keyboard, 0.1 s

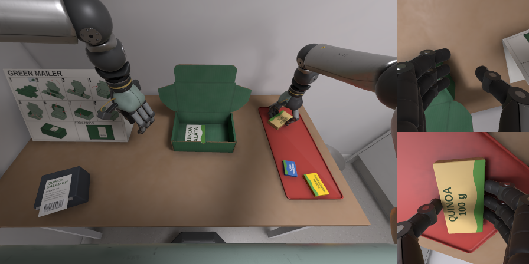R 392 577 531, 1 100 0, -60 1 80, 53, tips 0 -36 145, 23 35 146, 0 35 146, -23 35 146. L -201 411 357, -1 100 1, -89 -1 45, 34, tips 0 27 145, 23 -25 146, 0 -25 147, -23 -25 147. Base. Head 0 52. Camera 1406, 0 79 61, 100 0 0

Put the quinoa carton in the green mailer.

R> a1 r3 w1 x15 L> x1
